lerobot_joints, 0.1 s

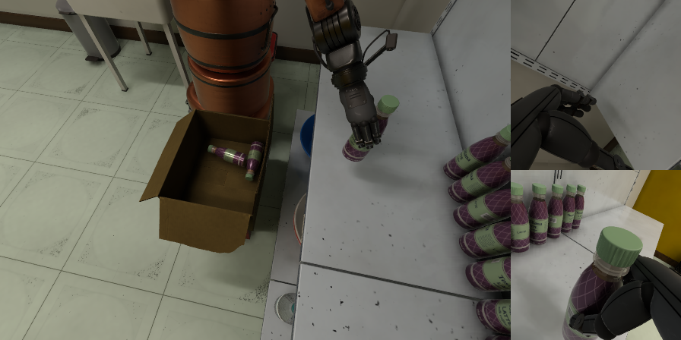R joints 50 43 8 88 43 -20 -13, 501 -611 786, 50 5 -87, 16 -99 4, 41, tips 12 13 104, 18 66 105, 3 68 106, -10 66 102. L joints -40 34 -4 122 92 -33 -69, 427 -46 890, 0 0 -100, -100 0 0, 81, tips 13 10 103, 18 -89 104, 3 -89 105, -11 -90 102. Torso joints 26. Camera 322 -978 1191, -10 48 -87, 98 20 0
{"right_j1.pos": 50.1, "right_j2.pos": 42.8, "right_j3.pos": 7.7, "right_j4.pos": 87.9, "right_j5.pos": 42.8, "right_j6.pos": -20.0, "right_j7.pos": -12.8, "right_grip.pos": 51, "right_thumb_x.pos": 12.0, "right_thumb_y.pos": 12.9, "right_thumb_z.pos": 104.4, "right_index_x.pos": 18.2, "right_index_y.pos": 65.6, "right_index_z.pos": 105.3, "right_middle_x.pos": 3.4, "right_middle_y.pos": 68.0, "right_middle_z.pos": 105.6, "right_ring_x.pos": -10.3, "right_ring_y.pos": 65.5, "right_ring_z.pos": 101.8, "left_j1.pos": -40.3, "left_j2.pos": 34.0, "left_j3.pos": -4.3, "left_j4.pos": 122.3, "left_j5.pos": 92.0, "left_j6.pos": -33.2, "left_j7.pos": -68.8, "left_grip.pos": 100, "left_thumb_x.pos": 12.6, "left_thumb_y.pos": 10.3, "left_thumb_z.pos": 103.3, "left_index_x.pos": 17.8, "left_index_y.pos": -89.0, "left_index_z.pos": 104.3, "left_middle_x.pos": 3.4, "left_middle_y.pos": -89.5, "left_middle_z.pos": 105.3, "left_ring_x.pos": -10.6, "left_ring_y.pos": -90.1, "left_ring_z.pos": 102.1, "t1.pos": 25.7}

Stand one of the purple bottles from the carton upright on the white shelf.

{"right_j1.pos": 48.8, "right_j2.pos": 49.0, "right_j3.pos": 9.0, "right_j4.pos": 80.5, "right_j5.pos": 43.9, "right_j6.pos": -20.2, "right_j7.pos": -10.6, "right_grip.pos": 33, "right_thumb_x.pos": 12.9, "right_thumb_y.pos": 40.6, "right_thumb_z.pos": 96.7, "right_index_x.pos": 16.8, "right_index_y.pos": 52.1, "right_index_z.pos": 102.3, "right_middle_x.pos": 3.9, "right_middle_y.pos": 55.6, "right_middle_z.pos": 102.3, "right_ring_x.pos": -9.9, "right_ring_y.pos": 63.2, "right_ring_z.pos": 101.9, "left_j1.pos": -40.3, "left_j2.pos": 34.0, "left_j3.pos": -4.3, "left_j4.pos": 122.4, "left_j5.pos": 92.0, "left_j6.pos": -33.2, "left_j7.pos": -68.8, "left_grip.pos": 100, "left_thumb_x.pos": 12.6, "left_thumb_y.pos": 10.3, "left_thumb_z.pos": 103.3, "left_index_x.pos": 17.8, "left_index_y.pos": -89.0, "left_index_z.pos": 104.3, "left_middle_x.pos": 3.4, "left_middle_y.pos": -89.5, "left_middle_z.pos": 105.3, "left_ring_x.pos": -10.6, "left_ring_y.pos": -90.1, "left_ring_z.pos": 102.1, "t1.pos": 25.8}
